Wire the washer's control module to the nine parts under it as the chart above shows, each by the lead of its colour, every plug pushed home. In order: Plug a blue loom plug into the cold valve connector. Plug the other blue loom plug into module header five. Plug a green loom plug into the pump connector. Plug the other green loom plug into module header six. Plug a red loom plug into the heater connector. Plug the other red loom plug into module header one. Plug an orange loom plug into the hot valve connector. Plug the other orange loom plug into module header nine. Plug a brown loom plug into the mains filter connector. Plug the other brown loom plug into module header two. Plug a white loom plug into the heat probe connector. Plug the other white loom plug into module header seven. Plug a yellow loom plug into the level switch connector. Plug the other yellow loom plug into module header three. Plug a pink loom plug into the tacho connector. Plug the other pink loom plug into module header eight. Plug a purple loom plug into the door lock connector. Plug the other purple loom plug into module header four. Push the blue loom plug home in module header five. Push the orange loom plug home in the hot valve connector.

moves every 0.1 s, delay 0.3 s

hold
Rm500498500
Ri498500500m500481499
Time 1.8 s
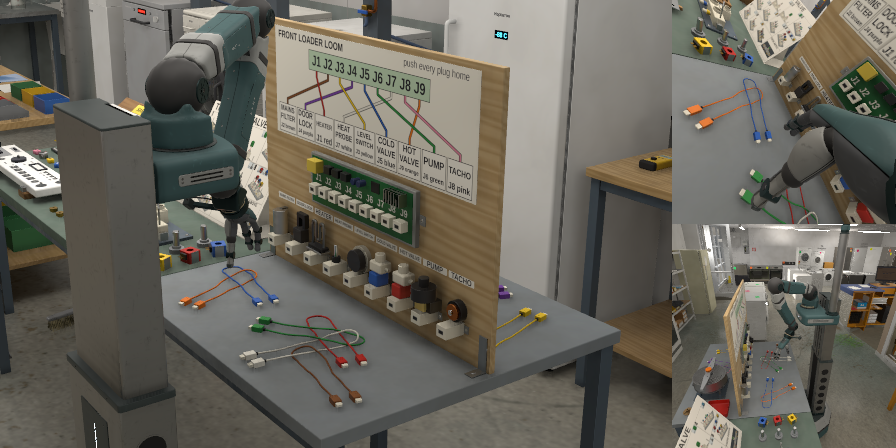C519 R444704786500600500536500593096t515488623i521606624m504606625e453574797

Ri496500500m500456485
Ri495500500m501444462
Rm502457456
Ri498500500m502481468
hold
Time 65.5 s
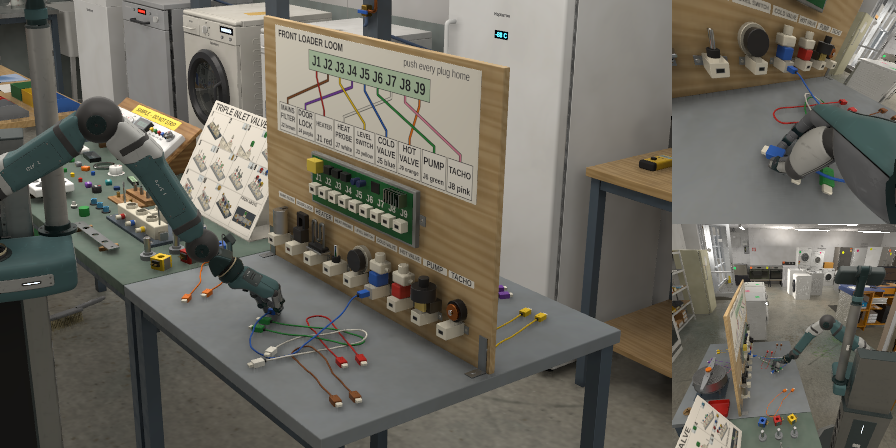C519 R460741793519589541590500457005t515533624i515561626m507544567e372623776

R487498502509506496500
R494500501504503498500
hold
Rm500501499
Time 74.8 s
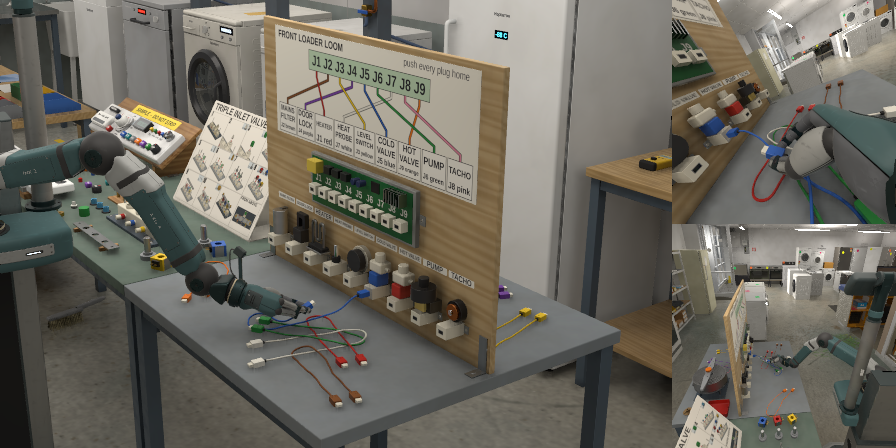C519 R478734778582539542546500411004t516534624i516561626m507545563e369647793

R511520506500499500500t501508498i500492498
R506512504t500506498i501493498
Rt498506499m500500501
Rt498505499i501494498m500500502
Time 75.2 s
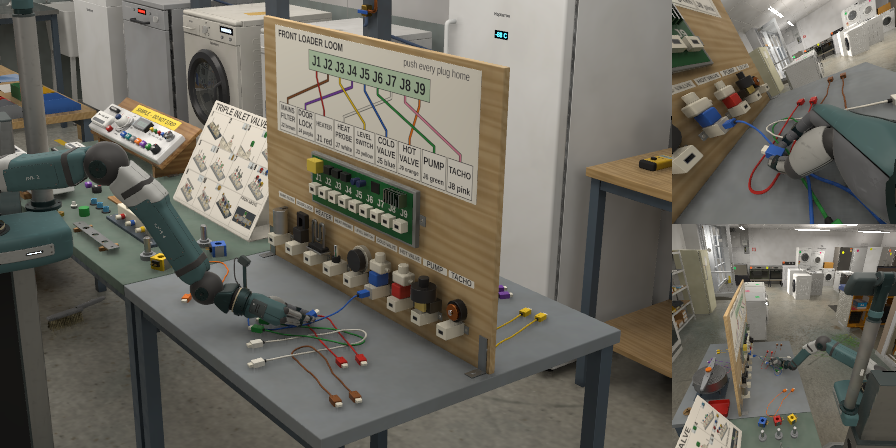C519 R481740779581539543546500411005t517534624i516561626m507545563e371654793

R500501499500500500500m500499502
Rm500499502
Rm500499502
hold
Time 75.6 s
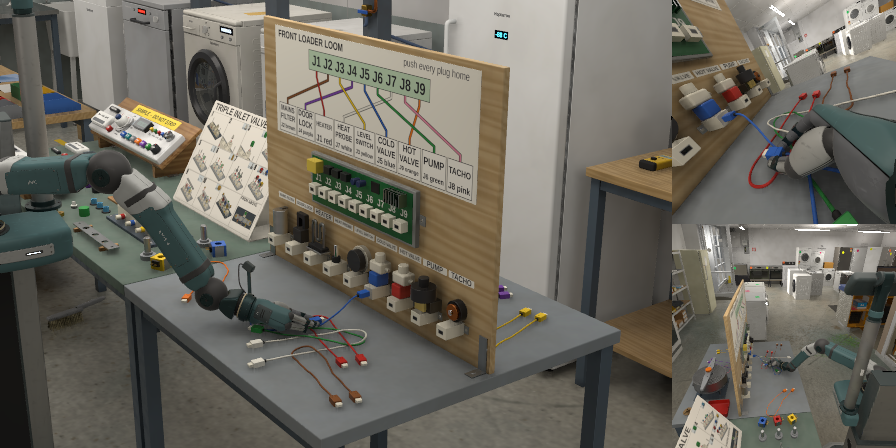C519 R483744781581539543547500412006t516532625i516561626m507545563e372658794

Rt499505499i500495499m500500502
R499497499t500510497i501490497
R498491499t501517495i503484495
R495480498t501520493i503482493m500501498
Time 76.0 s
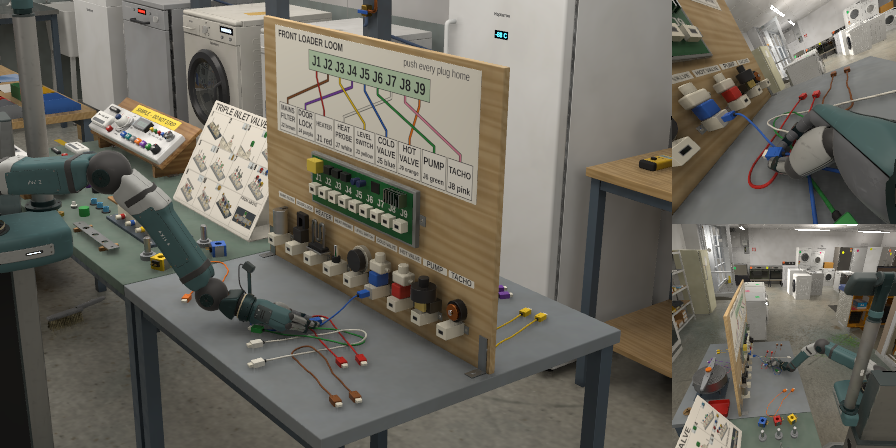C519 R483744781581539543547500412005t516532625i516561625m507544566e372658794

R493467497500501499500i503482493
R492455498501501499500m500500497
R492446501502501499500m500500498
R492441504503501498500
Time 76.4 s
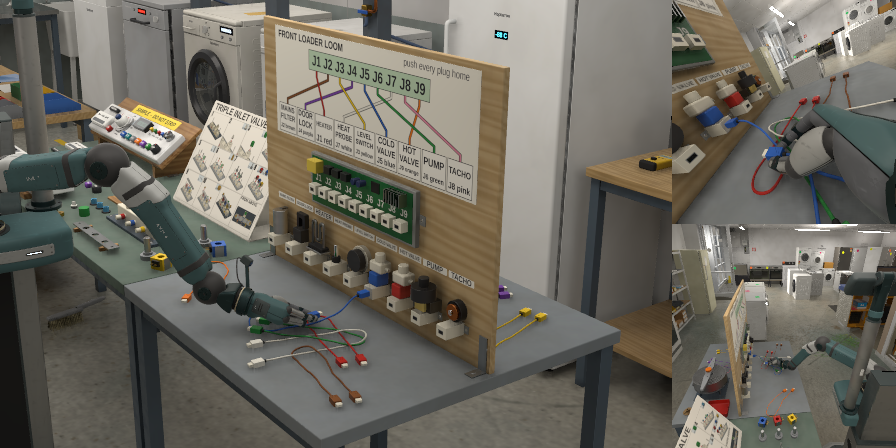C519 R482738780581539543547500412004t515533624i516561625m507544566e371654793

R492440506504501498500
R492441506503500498500
R492441506503500498500
R494442507504500498500
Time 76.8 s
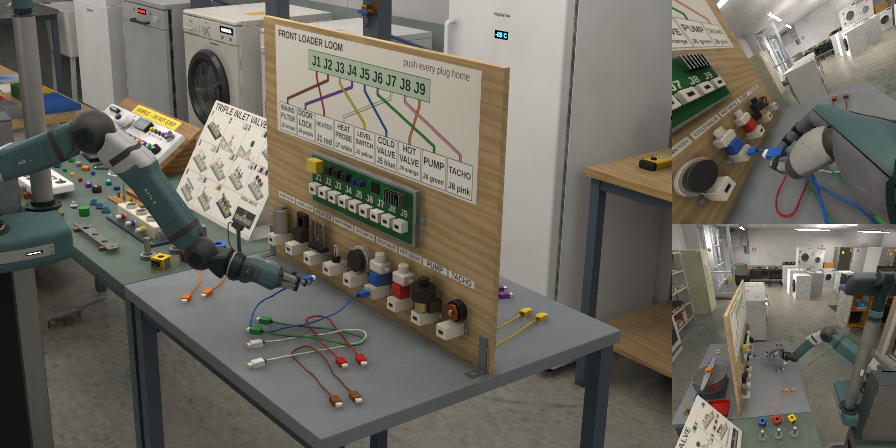C519 R478715780583535543545502411004t515533624i515560625m507545563e364635794

R497443509504500498500
R511460517502498499500
R531486527501496499500
R543505531501495500500
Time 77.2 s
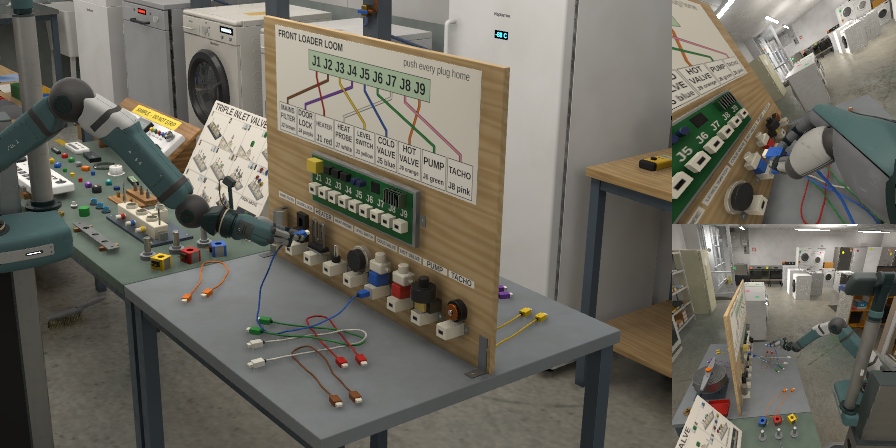C519 R475689783584531544545505411004t515533624i515561625m507545563e354618797

R543509529500495500500
R532505524500496499500
R521502516
R512501508500499500500
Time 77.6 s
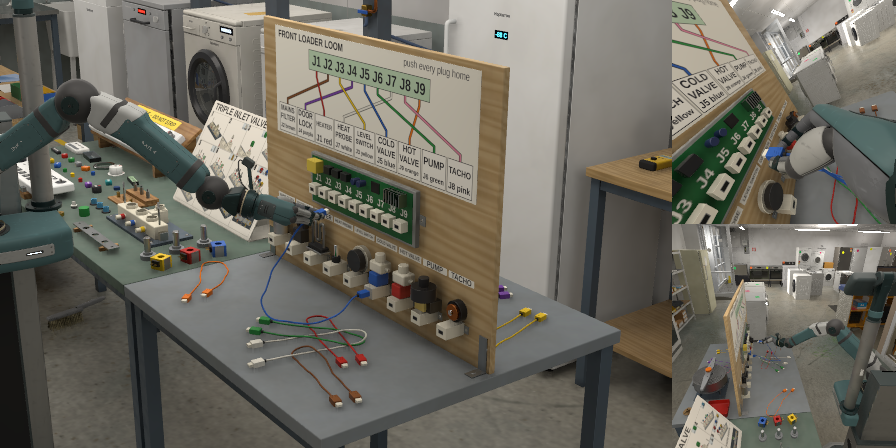C519 R489683794581529550550507414004t515533624i515561625m507545563e356619801

hold
hold
hold
hold
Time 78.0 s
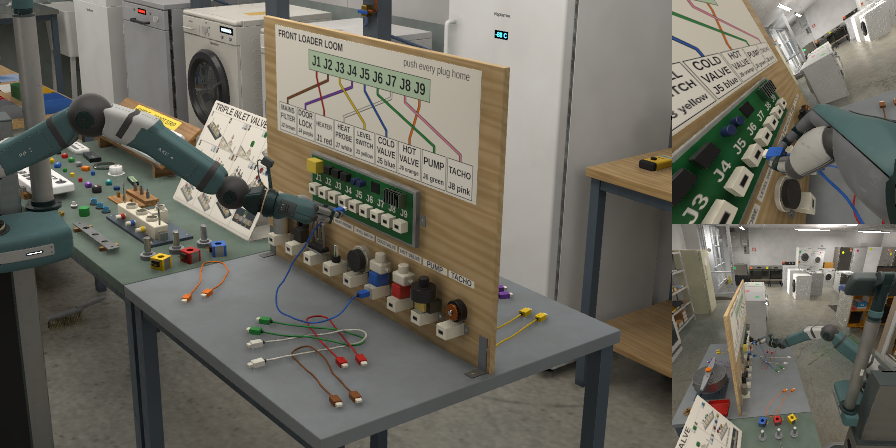C519 R497684800580529553553507416004t515533624i515561625m507545563e362628803

hold
R500500500
hold
hold
